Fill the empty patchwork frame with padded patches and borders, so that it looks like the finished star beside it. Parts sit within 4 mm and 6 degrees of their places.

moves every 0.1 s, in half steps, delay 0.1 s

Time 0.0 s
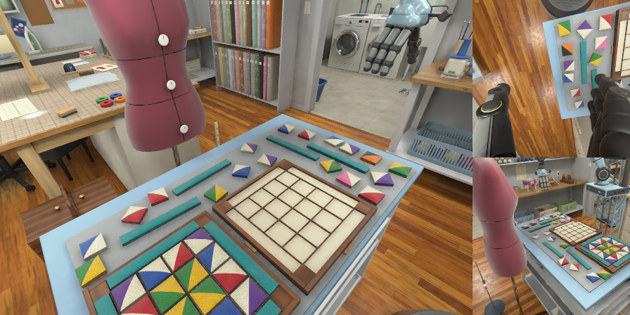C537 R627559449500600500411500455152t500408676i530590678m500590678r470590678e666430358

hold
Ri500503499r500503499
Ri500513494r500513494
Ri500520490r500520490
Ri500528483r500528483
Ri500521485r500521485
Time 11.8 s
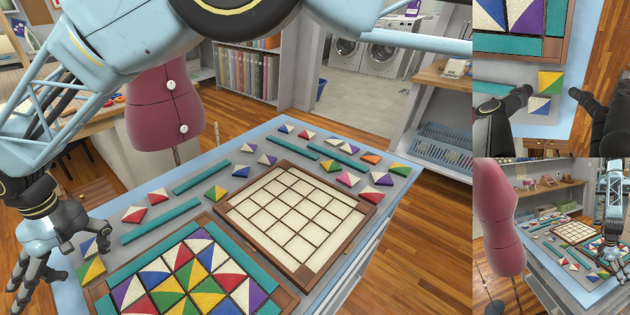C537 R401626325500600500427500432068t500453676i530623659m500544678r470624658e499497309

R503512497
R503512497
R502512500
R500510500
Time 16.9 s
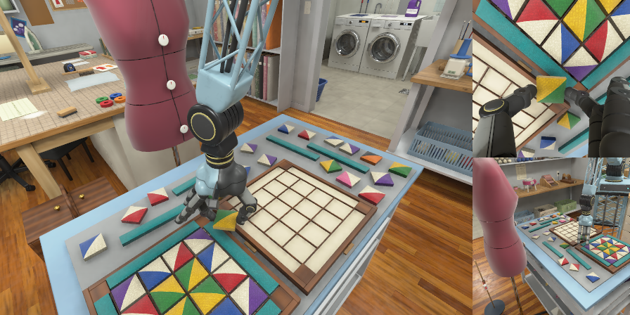C537 R487620349498600500402498521052t500460676i530613667m500536678r470611668e529446324

R604500531500532500500
R604500531500532498500
R604500531500532498500
R606500530500532498500
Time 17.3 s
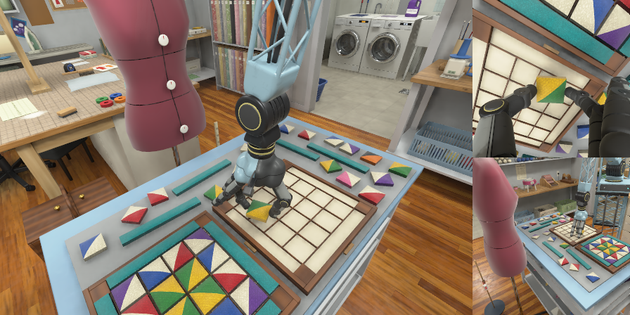C537 R510620355498600501410498544052t500460676i530613667m500536678r470611668e538441331

R604502531500532500500
R598504530500532500500
R584512525500530498500
R568518519500526498500
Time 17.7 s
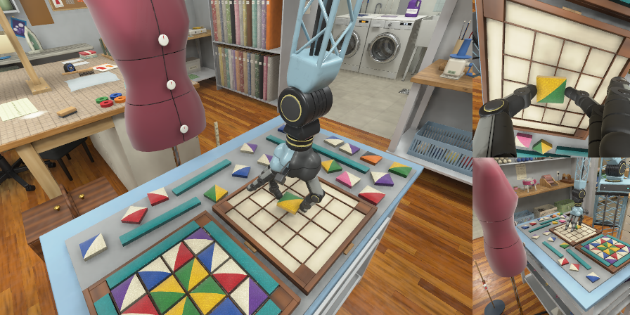C537 R531621362498600501423498564052t500460676i530613667m500536678r470611668e549439342

R546518514502520500500
R529512508502512500500
R513508503500506498500
R504504501
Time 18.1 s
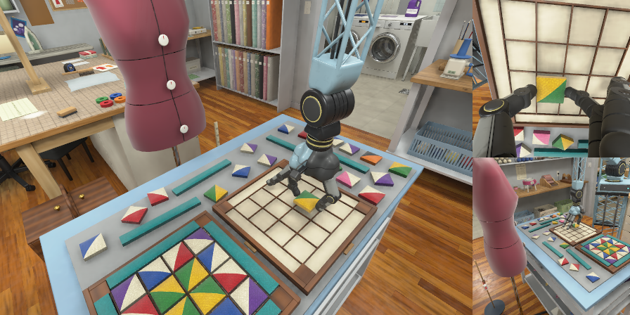C537 R542624365499600502434498575052t500460676i530613667m500536678r470611668e554440348

R500502502
R500500500500500500500
hold
hold
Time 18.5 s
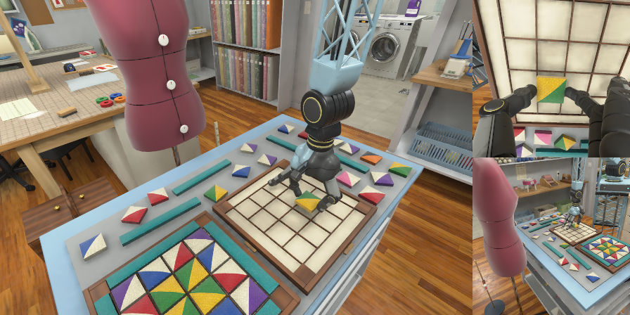C537 R543624365499600501435499576052t500460676i530613667m500536678r470611668e554441349

hold
R502508500500500502500
R501516498
R502520500
R500518500
